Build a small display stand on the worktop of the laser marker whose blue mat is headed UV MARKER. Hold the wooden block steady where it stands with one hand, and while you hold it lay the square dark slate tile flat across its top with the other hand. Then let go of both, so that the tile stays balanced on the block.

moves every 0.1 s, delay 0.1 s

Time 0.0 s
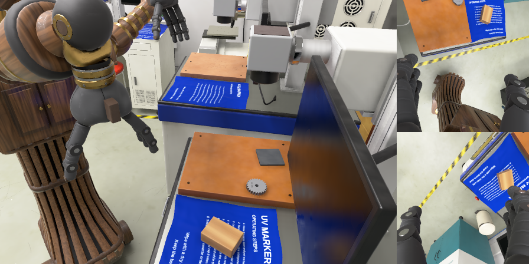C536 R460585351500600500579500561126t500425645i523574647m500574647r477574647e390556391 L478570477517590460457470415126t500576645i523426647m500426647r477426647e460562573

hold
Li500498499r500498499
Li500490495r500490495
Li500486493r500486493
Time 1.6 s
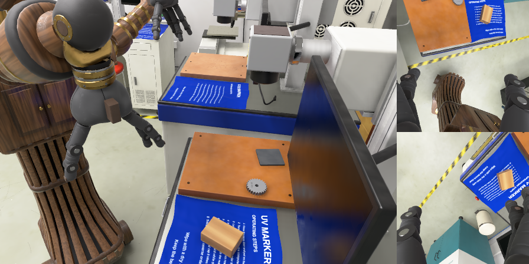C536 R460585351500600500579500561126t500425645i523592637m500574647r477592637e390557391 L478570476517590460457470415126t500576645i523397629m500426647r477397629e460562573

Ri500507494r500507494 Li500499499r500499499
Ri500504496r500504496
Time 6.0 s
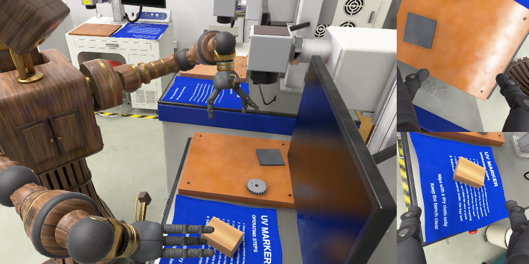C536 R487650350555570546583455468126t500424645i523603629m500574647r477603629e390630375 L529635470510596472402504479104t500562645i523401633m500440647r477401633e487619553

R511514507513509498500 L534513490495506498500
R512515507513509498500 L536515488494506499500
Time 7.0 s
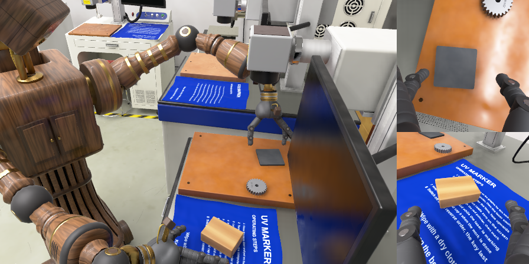C536 R501666359577540550560481422126t500424645i523603629m500574647r477603629e389654382 L565660459501590456400500497104t500562645i523401633m500440647r477401633e491588528

R504505503506505499500 L508512497
R502502502503502499500 L504506499499500500500
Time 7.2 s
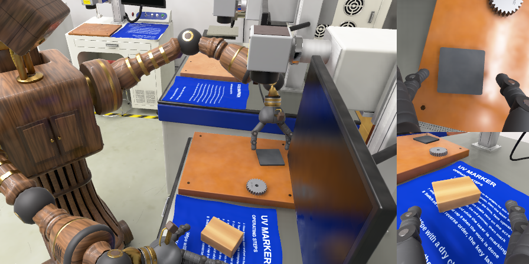C536 R503668360580537548556486418126t500424645i523603629m500574647r477603629e389657384 L568664458501589455400500498104t500562645i523401633m500440647r477401633e493589523

hold
hold
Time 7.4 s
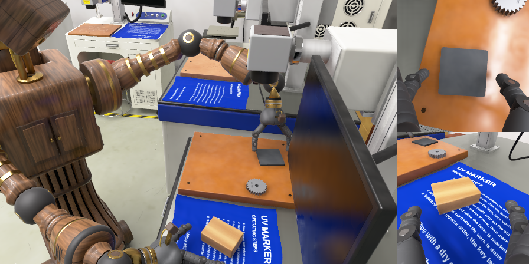C536 R503668360580535548555487417126t500424645i523603629m500574647r477603629e389658384 L569665458500589454400500499104t500562645i523401633m500440647r477401633e494590521

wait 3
L500500500
L500502499
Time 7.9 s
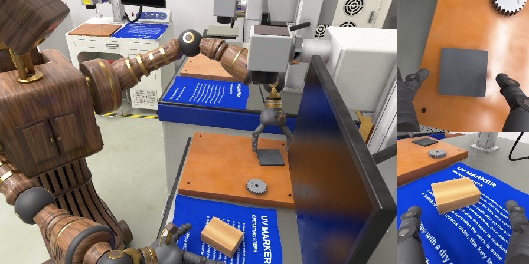C536 R503668360580535548555487418126t500424645i523603629m500574647r477603629e389658384 L569665458501589454400500498104t500562645i523401633m500440647r477401633e494590521

L500503499
L501504499
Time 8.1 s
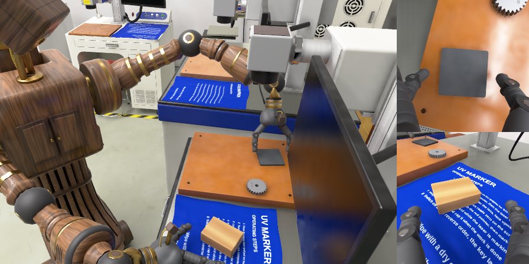C536 R503668360580536548555487418126t500424645i523603629m500574647r477603629e389658384 L569665458501589454400500498104t500562645i523401633m500440647r477401633e494590521

L501504499
L500504499
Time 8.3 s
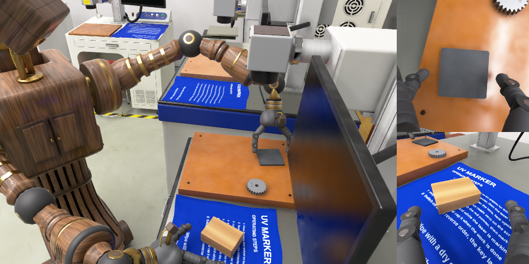C536 R503668360580536548555487418126t500424645i523603629m500574647r477603629e389658384 L569666458501589454400500498104t500562645i523401633m500440647r477401633e494591520

L500504499
L500505499
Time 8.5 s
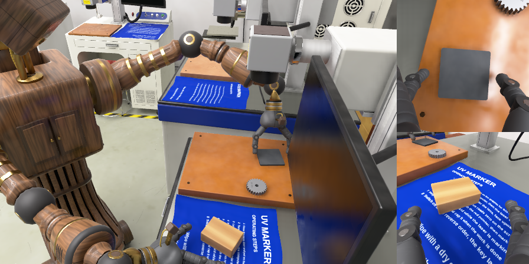C536 R503668360580536548555487418126t500424645i523603629m500574647r477603629e389658384 L569667457501589454400500498104t500562645i523401633m500440647r477401633e494591519

L500505499501500500500
L500504500
